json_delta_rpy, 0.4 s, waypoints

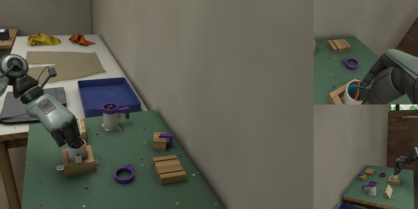R 505 21 99, 27 -1 -96, 18 -98 6, 0, tips 20 45 148, 23 66 150, 8 54 76, -13 51 68. Base. Camera 251 -673 597, 57 69 -45, 79 -61 5

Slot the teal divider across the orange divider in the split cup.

{"arm": {"position": {"x": 0.4, "y": -0.2, "z": 0.2}, "grip": 0.08, "thumb": {"thumb_x": 0.5, "thumb_y": -9.7, "thumb_z": 0.0}, "index": {"index_x": -2.6, "index_y": 10.5, "index_z": -0.6}, "middle": {"middle_x": 0.0, "middle_y": -2.2, "middle_z": 9.9}, "ring": {"ring_x": 0.0, "ring_y": -2.0, "ring_z": 8.7}}}
